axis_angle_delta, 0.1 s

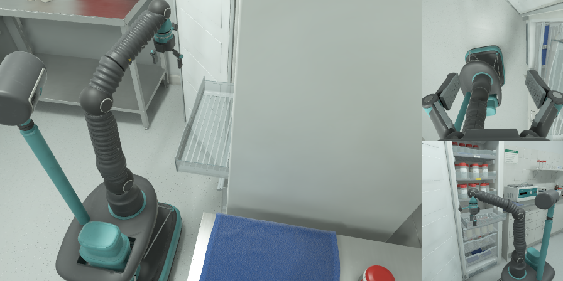R 416 -153 959, 8 0 -100, -13 -99 -1, 96. Camera -623 -534 1659, 67 13 -73, 19 -98 0

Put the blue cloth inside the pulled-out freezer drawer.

position: -3.3 -3.9 1.9; rotation: -0.13 -0.47 -0.87 4.6
